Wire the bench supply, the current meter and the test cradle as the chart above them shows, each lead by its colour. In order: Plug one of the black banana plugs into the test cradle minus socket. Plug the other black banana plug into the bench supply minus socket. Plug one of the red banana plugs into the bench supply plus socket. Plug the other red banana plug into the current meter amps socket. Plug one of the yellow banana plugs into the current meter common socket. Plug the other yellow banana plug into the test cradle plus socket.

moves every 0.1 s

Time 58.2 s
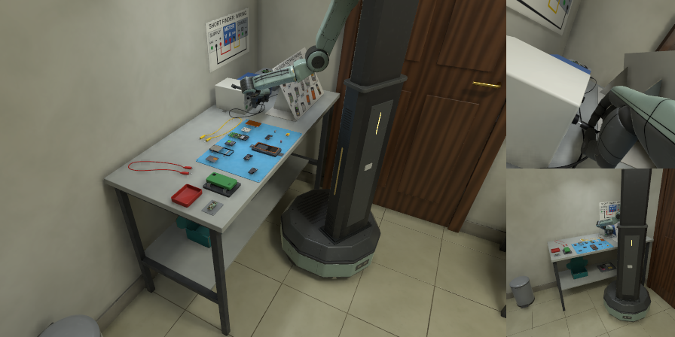C536 R502705685499595532558474578000t523542628i525566631m508554575r486552567e568627636

hold
hold
R499502501499499500500
R498505501499497499500
R497507502499496498500
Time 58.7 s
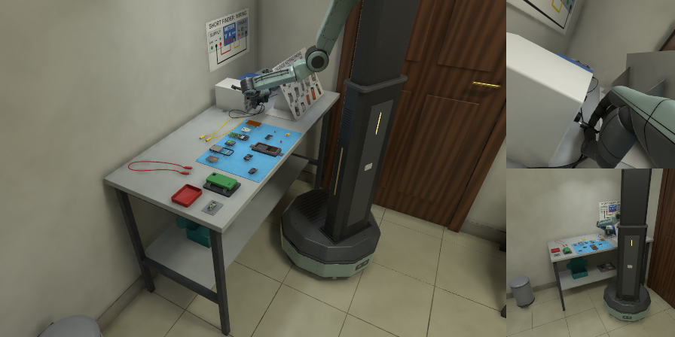C536 R501707685499595531555475580000t523542628i525566631m508554575r486552567e567627636

R496507502499496498500
R497505502
R498502502500499500500
R497500502
R497500502
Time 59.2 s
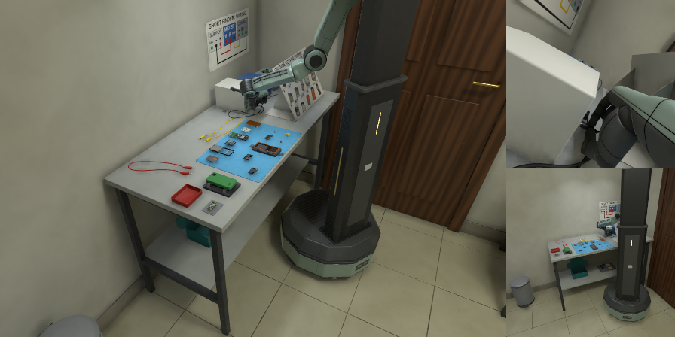C536 R500709686500595530552474582000t523542628i525566631m508554575r486552567e565626637

R496500502
R496500502
hold
Rt502510495i502490494m500500501
Rt502512494i502488493
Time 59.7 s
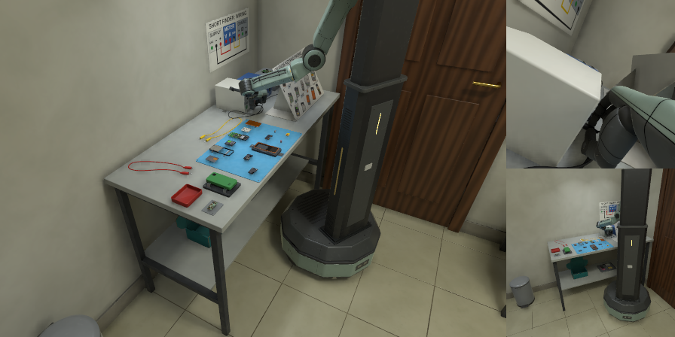C536 R499709687500595530552474581000t522542628i525566631m508554575r486552567e564625637

Rt503514493i503486492
R498500501t503518491i504483489r500500501
R497500501t504523487i505478485
R495499502
R494499503t504524487
R494500503
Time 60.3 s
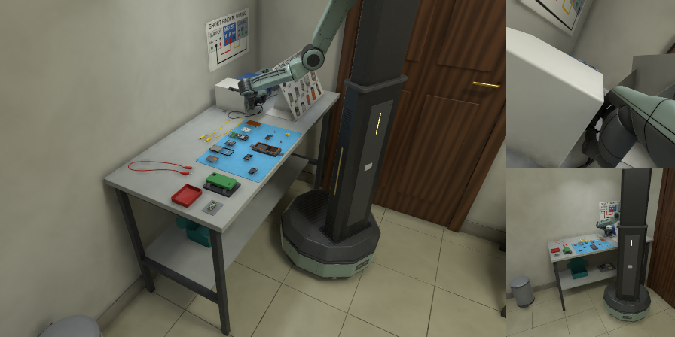C536 R498709687500595530552474581000t522543628i525566631m508554576r486552568e562625637

R493499503
R492498504
R491499504t506523486i505477483
R491499504
R491499504
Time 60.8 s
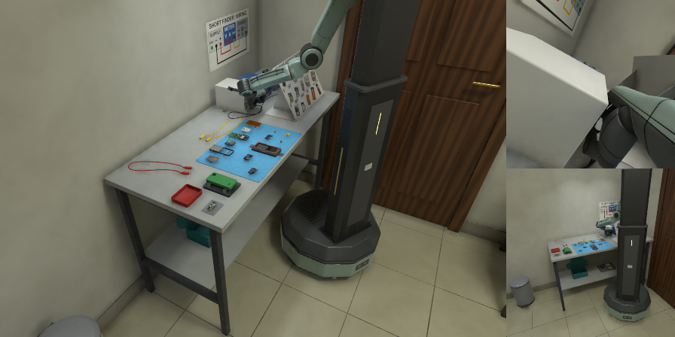C536 R497709688500595530552474581000t521543628i525566631m508554576r486552568e561624638

hold
hold
hold
R496499501
R498499500
R499499500
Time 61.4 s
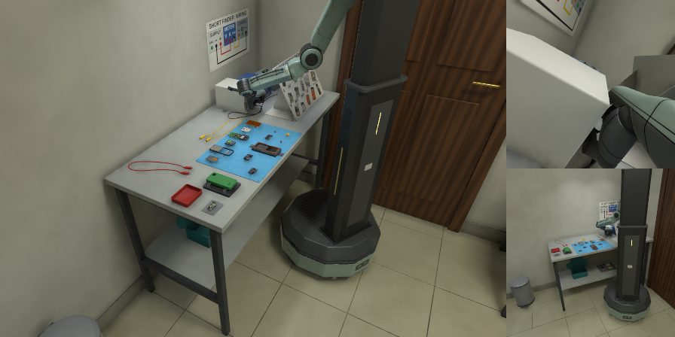C536 R496709688499595530552474581000t521543628i525566631m508554576r486552568e561624638

R500499500
R501499499
hold
hold
R499499500t504518490i504482488
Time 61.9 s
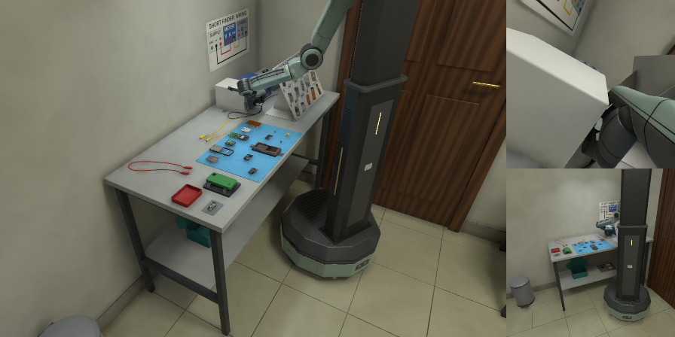C536 R497709688500595530552474581000t522543628i525566631m508554576r486552568e561624638

R499499501t501506497i501493497
Rt500499500i501500500
Ri500501500
R500500500
Rt501500499i500501499
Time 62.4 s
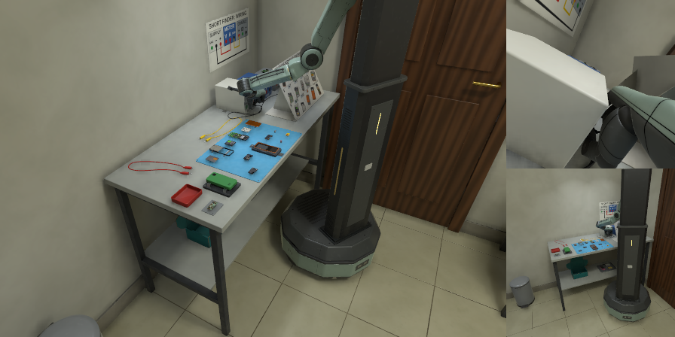C536 R496708688499595530552474581001t522541629i525568632m508554576r486552568e561624638

R501499499t501497499i500502499
R501496498t501493501i500508499m500499504r500499503
R501492497t500490502i498511500m500498508r500499506
R501488495500499500500t500494500i499508500m500498509r500499506
R503482493499496501500t500499499m500500508r500499506
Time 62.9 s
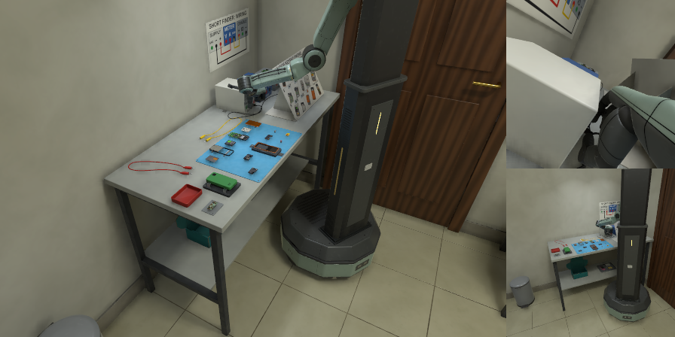C536 R497704686499595530551475582014t522532629i524578631m508552584r486550574e564625637

R505477492499493503500t500502499m500500506r500499505
R506475492499490504500r500498505
R504474493498486503500
R501472494498483503500
R495471497498479502500
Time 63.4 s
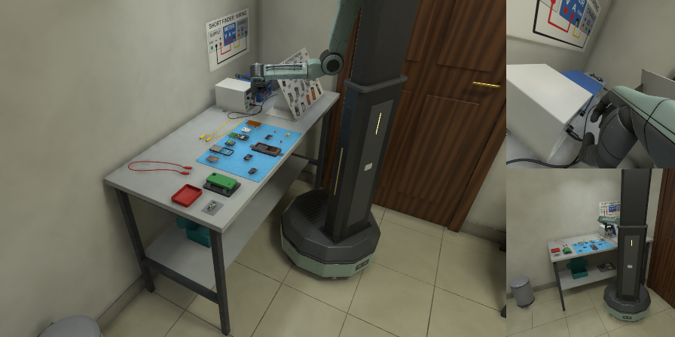C536 R498689682486596524529481594012t522534629i524579631m508552589r486548579e584630635

R489472501499474501500
R481476506501471499500
R475481511503469497500
R471484513504469496500
R470485513504470497500
